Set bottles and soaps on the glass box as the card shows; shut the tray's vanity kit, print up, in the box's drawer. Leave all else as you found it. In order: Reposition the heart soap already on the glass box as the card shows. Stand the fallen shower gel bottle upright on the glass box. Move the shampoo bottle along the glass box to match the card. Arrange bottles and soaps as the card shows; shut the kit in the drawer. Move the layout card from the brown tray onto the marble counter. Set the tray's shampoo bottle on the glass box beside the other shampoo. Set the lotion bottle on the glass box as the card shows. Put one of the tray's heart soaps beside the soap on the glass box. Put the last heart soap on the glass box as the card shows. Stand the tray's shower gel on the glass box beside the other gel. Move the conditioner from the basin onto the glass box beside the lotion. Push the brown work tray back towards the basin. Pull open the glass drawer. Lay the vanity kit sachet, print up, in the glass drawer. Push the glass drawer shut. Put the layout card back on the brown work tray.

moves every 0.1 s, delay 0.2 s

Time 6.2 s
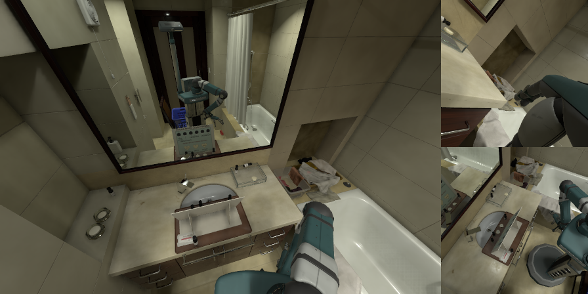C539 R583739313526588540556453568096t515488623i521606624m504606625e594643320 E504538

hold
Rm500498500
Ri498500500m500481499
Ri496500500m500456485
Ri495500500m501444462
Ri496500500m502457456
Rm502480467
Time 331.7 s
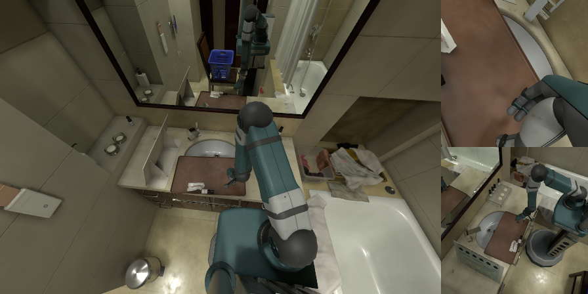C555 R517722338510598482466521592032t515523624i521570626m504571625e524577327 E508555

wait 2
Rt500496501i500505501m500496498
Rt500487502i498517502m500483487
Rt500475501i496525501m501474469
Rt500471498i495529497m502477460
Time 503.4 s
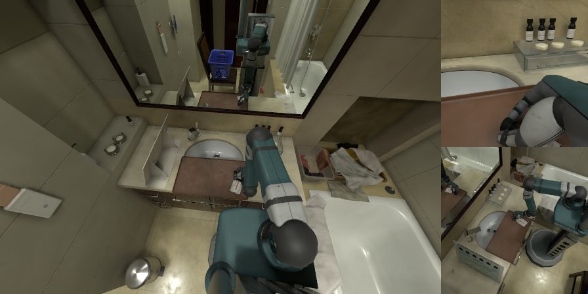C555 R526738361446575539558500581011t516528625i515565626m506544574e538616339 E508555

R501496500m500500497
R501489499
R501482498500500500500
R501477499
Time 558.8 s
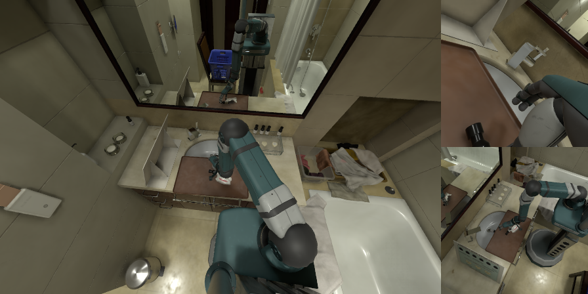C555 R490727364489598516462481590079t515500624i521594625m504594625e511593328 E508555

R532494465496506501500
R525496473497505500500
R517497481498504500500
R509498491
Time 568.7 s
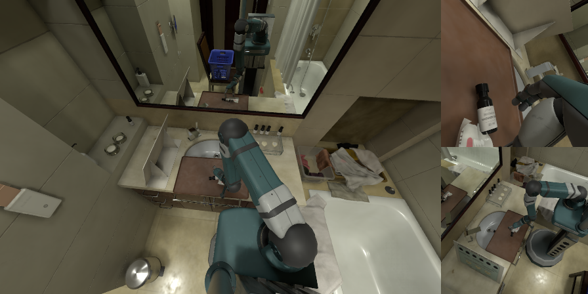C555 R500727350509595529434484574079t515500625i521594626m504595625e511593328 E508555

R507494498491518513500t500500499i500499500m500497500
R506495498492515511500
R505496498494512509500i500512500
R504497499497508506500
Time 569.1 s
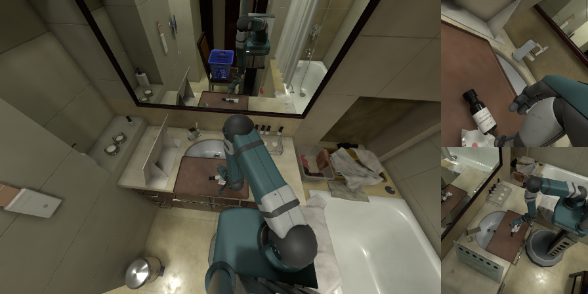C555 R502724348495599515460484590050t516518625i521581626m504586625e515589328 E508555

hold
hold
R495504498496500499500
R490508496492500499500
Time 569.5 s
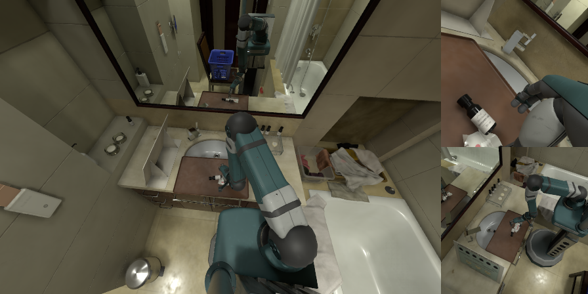C555 R503723348489599511470486594069t515505624i521589626m504589625e516588329 E508555

R485511495488500498500
R483514495486500498500
R486514496490500498500
R492513497494500499500
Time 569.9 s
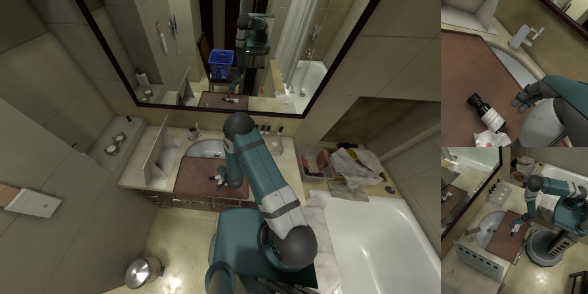C555 R498727345491600498470499595069t515504624i521589626m504589625e512588327 E508555

R497512498
R499511498
R500506496
R501501493500499500500
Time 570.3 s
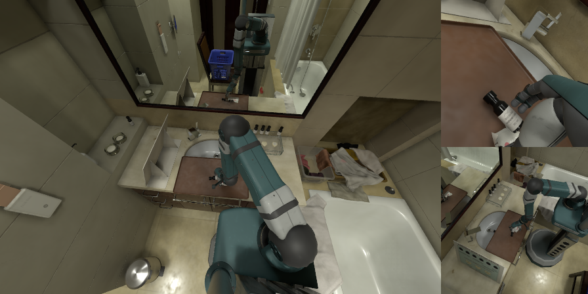C555 R496733344492599490470507595069t515504624i521589626m504589625e510591327 E508555

R502500490
R502500490
R501501490499499500500
R501501489
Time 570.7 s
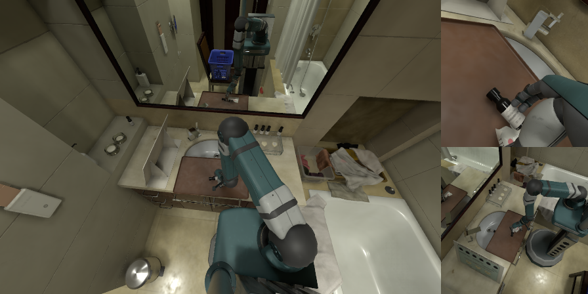C555 R496733342492599491469506595071t515504624i521590625m504591625e509592327 E508555

R502502488499499499500m501497500
R502503488499499499500m501495500
R501503488
R501504488498499499500m500493501
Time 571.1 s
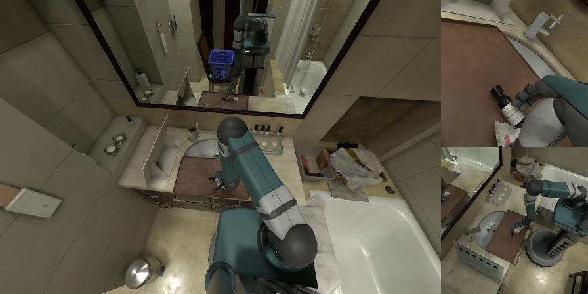C555 R497733338492599492468505594072t515504624i521590625m504593625e508592327 E508555

Ri500499500m500491501
Rm500490501
Rm499489501
Rm499490501
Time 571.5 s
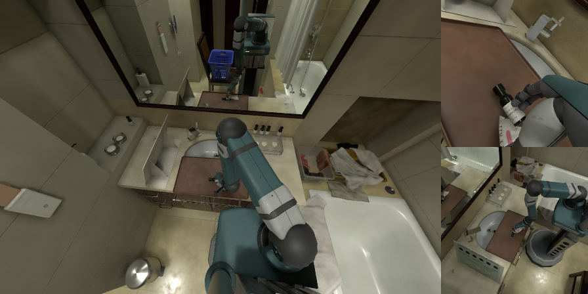C555 R497732336492599492467505594072t515504624i521589625m505594624e508592326 E508555

Rm498491501
hold
R500505496m498494502
hold
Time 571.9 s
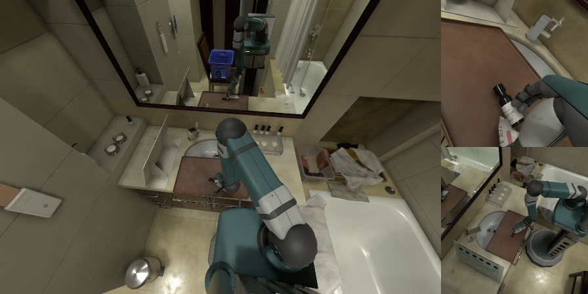C555 R497732336492599492466505594069t515504624i521589625m505588625e508592326 E508555

R501505496m498495502
R501500496m499496501
R501493497
R505487501500502500500m499498501
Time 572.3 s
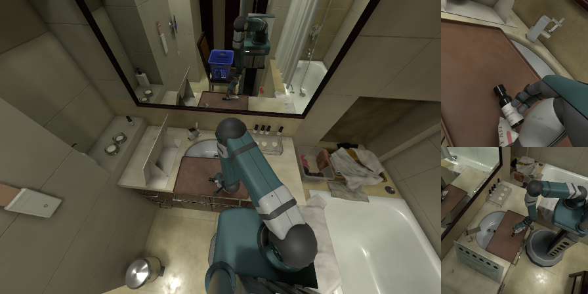C555 R497732335492599492466505594068t515504624i521589625m504587626e508591326 E508555

R510482507503503502500m500502500
R516483513506505502500m501505499
R521487517509506503500
R521490517509506503500m501503499
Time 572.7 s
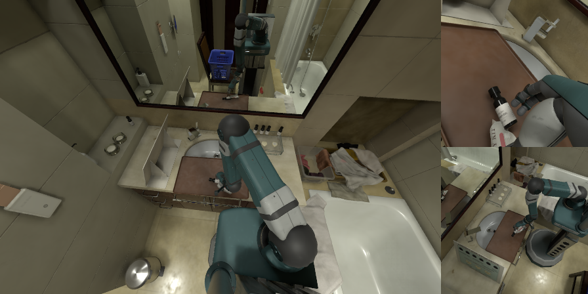C555 R500726337491599494469502595068t515504624i521589625m503585626e512586326 E508555

R518492514507505502500
R511495509505503501500m500501500
hold
R502500501
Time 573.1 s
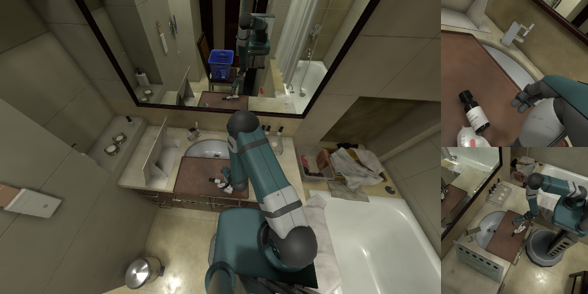C555 R507722344487599507478490597070t515504624i521589625m504589625e518586329 E508555

hold
hold
hold
R498502498502497499500t500506500i500495500m500495500
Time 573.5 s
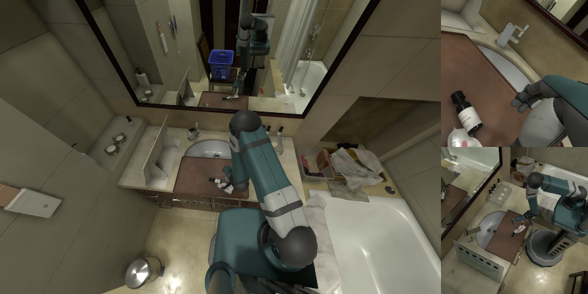C555 R508722345487599508478489597070t515504624i521589625m504589625e519587329 E508555

R496504495505494497500
R494507491508490495500t500506500m500495500
R491509488512486494500t500505500i500495500m500495500
R490511486514484493500i500498500m500499500
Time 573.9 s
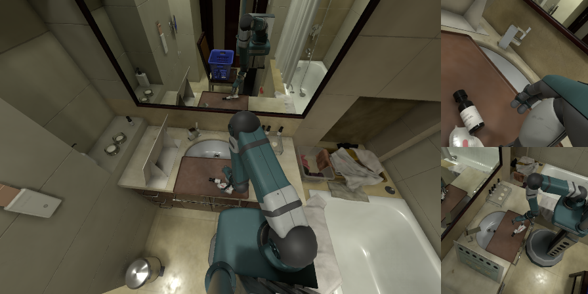C555 R507723343489599512472485595061t515509624i521585625m504585625e516590330 E508555

R489511485516483492500t500516499i500490499m500495499
R489511485516484492500t500506500i500496500m500498500
R490511486514485493500t501517498i500488499m500492499
R492511489511489495500t500493500i500503500m500500501
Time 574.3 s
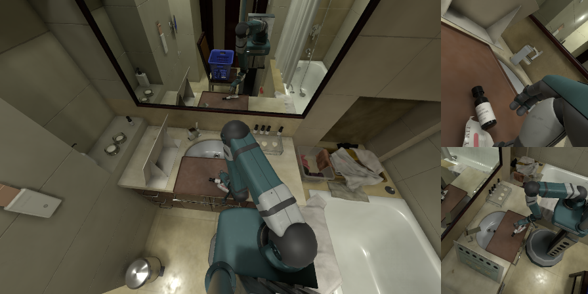C555 R503728338496594533446470578043t515520624i521577625m504580625e509604330 E508555

R494511493508493497500i500504500m500501500
R497512496505496498500t499489501
R499512498
R500512499
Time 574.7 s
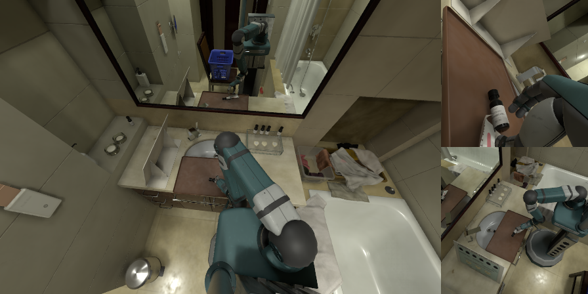C555 R500733335497589544435464567049t515515624i521579625m504580625e505615328 E508555

R500512499
R500507500
hold
hold
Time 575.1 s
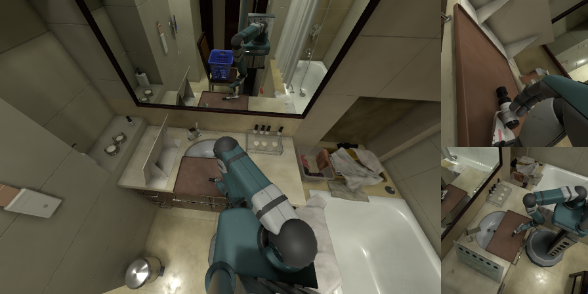C555 R500737335497589545435464566051t515513624i521580625m504581625e505619328 E508555

Rm500499501
hold
R500503500
R500504500
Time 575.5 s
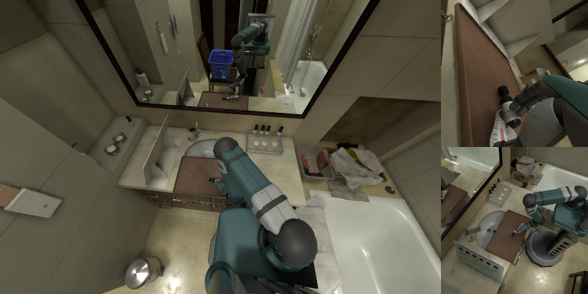C555 R500737335497589545435464566051t515514624i521580625m504581625e505619328 E508555

R499504500
R499505501
Rm500499500
hold
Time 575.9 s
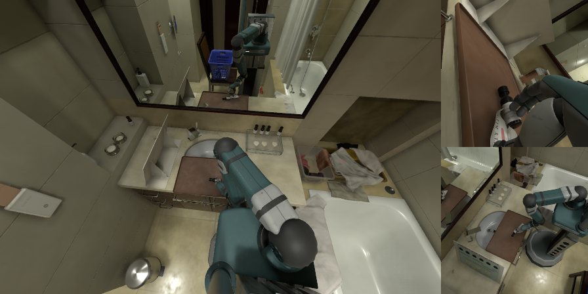C555 R500737335496589545435464566050t515515624i521580625m504581625e505620329 E508555

Rt501497501m501498500
hold
Rt501496501
Rm501497500
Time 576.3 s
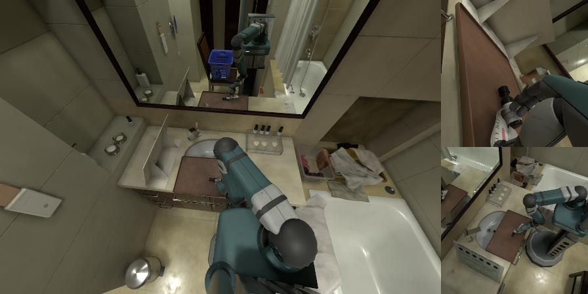C555 R500737335497589545435464567050t515516624i521580625m504581625e505620329 E508555

Rt501495500
hold
R499506501498500499500t501494500
R499506501496500498500m500498501
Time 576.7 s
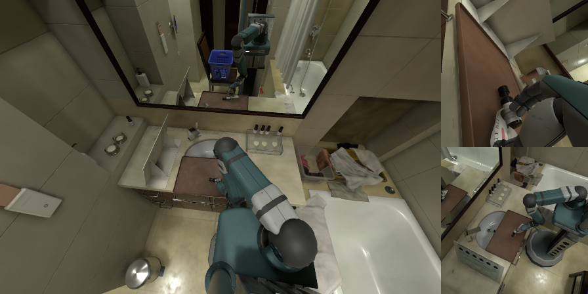C555 R500737335497589545435464567049t515515624i521580625m505580625e505619329 E508555

R499506501495500497500
R499506500495499497500t500494500
hold
hold
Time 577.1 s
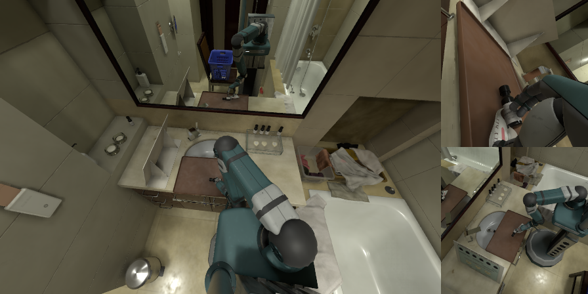C555 R500737335499591541433469568052t516512624i521580625m504580624e505616329 E508555

R499507500m501499502
Rt500498501
R499506500498500500500t500498501
R499507500499500501500t501498501
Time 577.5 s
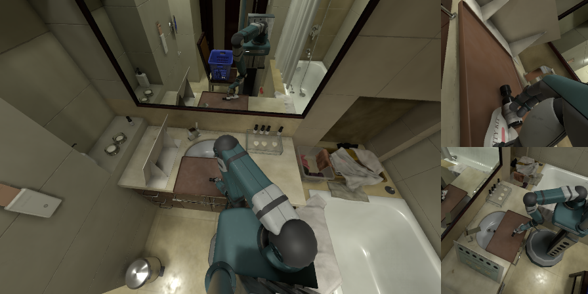C555 R500737335500591541433470568052t514512624i521580625m504579625e505616329 E508555

R499507500500500501500
R499508500501500501500t503498500m501501501
hold
Rt505496500m500502501
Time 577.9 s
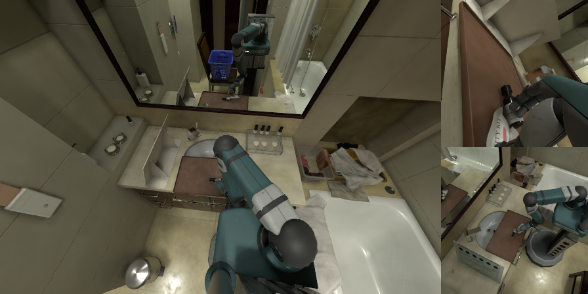C555 R500737335499591542433469567050t512514625i521580625m504578625e505617329 E508555

Rt506495501m500501500
Rt506494501m499501499
R498506501500501502500t507494501
R498506501498503504500t508493501
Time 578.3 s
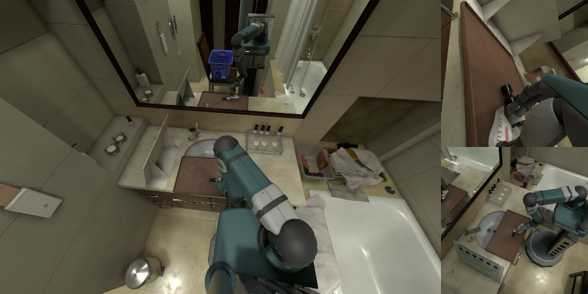C555 R500738335500591541433469568049t512516624i521580625m505580626e505617329 E508555

R497505501497505507500
R497506500496506508500t510492501
R497506499495507509500t511490501i500502500m500502500
R497506499495507509500t514489501
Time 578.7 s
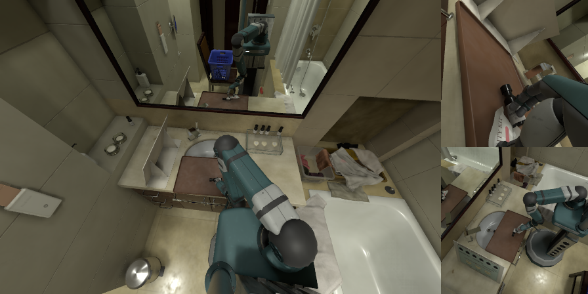C555 R500738335496592538438468572049t510515624i521580625m504580625e505617329 E508555

R497506499495507509500t517488501
R498506498496507509500t520488501
R498507498496507509500t522486501i500503500m500502500
R498507497496507509500t524485500
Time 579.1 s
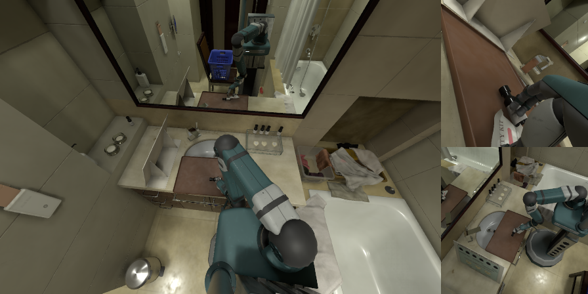C555 R499738334490594531448468579052t506515623i521582625m504582625e505616329 E508555

R498507498496507509500t526484500i500502500m500502500
R499507498496507509500t527484500
R499507498497507510500t526481499i500503500m500503500
R499507498497507509500t521481498m500504500
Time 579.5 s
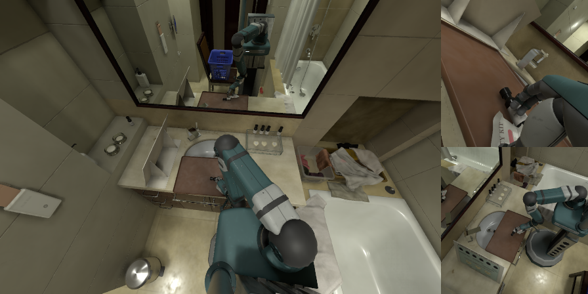C555 R498737334482595527458468585055t512513624i521584625m504583625e505616329 E508555

R500507499497506508500t518480497i500502500
R500506499498505506500t515480497m500504500
Rt511481497m500504501
Rt507483497
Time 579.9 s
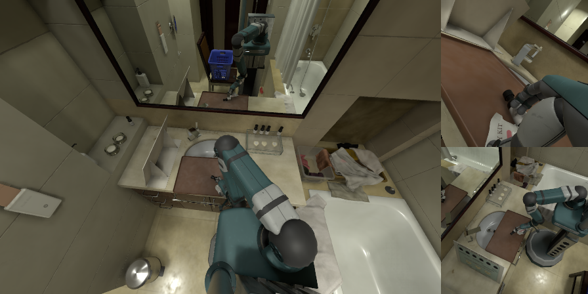C555 R497737333474594524468468589062t527509624i521587625m504585625e505617329 E508555

R502507500t505483497
Rt502483498m499503501
Rt499484498
Rt497484498
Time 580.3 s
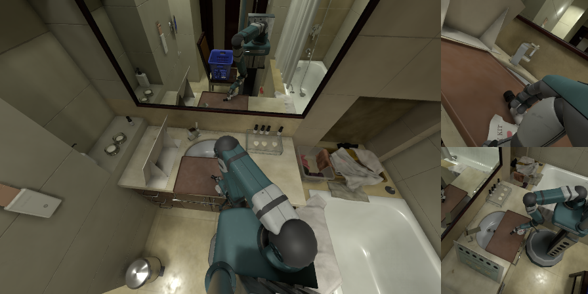C555 R497737333473593524470468590065t528506624i521586625m505586625e505618329 E508555

Rt496485498m499503501
Rt494485498
R500499501500500500500t492487498
R501496502t490488498
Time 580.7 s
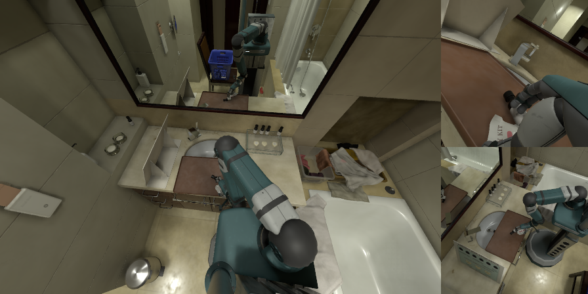C555 R497737333473593524470468590065t527506624i521586625m505587625e505618329 E508555

R503493503500501500500t491491498
R506486504499502499500t493498499m500498499
R509481508497503498500t496504499
R515482513494506497500t498509501
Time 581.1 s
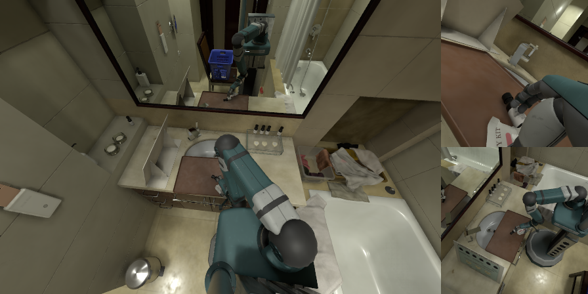C555 R498735334473593524471468590077t517496622i521586625m504589626e507613329 E508555

R521484516491508496500t500509502
R523485517489509496500t501507502
R523486517488509496500m500499500
R521488515490507496500
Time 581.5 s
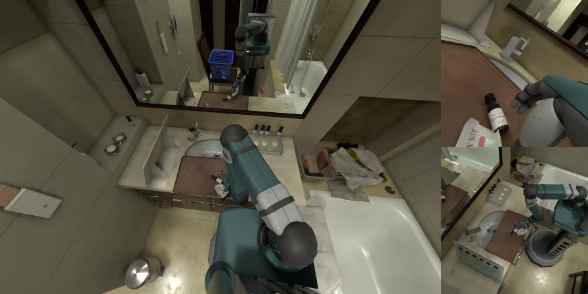C555 R506727340480597515480481596067t514505624i521586625m504587625e515598331 E508555

R517490511493505497500
R510495506496503498500
hold
hold
